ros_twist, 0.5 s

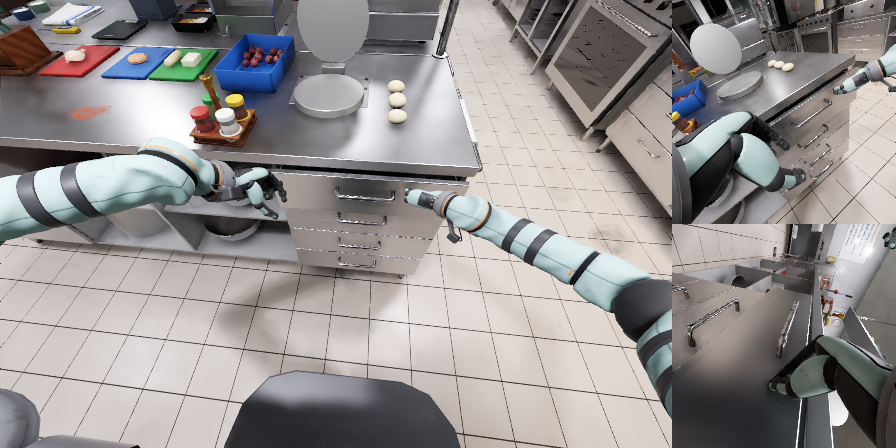R 654 -147 784, 82 3 -57, 6 99 15, 0, tips 16 35 105, 14 41 105, 5 38 52. L 461 158 933, -8 -42 -91, -98 19 1, 18, tips 13 -18 104, 13 -61 105, 6 -36 63. Base. Head 6 46. Camera 152 8 1327, 57 7 -82, 10 -100 -2

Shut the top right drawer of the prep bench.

right_twist: {linear: {x: 0.014, y: -0.001, z: 0.000}, angular: {x: 0.00, y: -0.01, z: -0.01}}
right_gripper: {position: 0.000}
right_thumb: {thumb_x: 0.000, thumb_y: 0.000, thumb_z: 0.000}
right_index: {index_x: 0.000, index_y: 0.000, index_z: 0.000}
right_middle: {middle_x: 0.000, middle_y: 0.000, middle_z: 0.000}
left_twist: {linear: {x: 0.000, y: 0.000, z: 0.000}, angular: {x: 0.00, y: 0.00, z: 0.00}}
left_gripper: {position: 0.019}
left_thumb: {thumb_x: 0.000, thumb_y: 0.000, thumb_z: 0.000}
left_index: {index_x: 0.000, index_y: 0.000, index_z: 0.000}
left_middle: {middle_x: 0.000, middle_y: 0.000, middle_z: 0.000}
cmd_vel: {linear: {x: 0.000, y: 0.000}, angular: {z: 0.000}}
head: {pan: 0.00, tilt: 0.00}
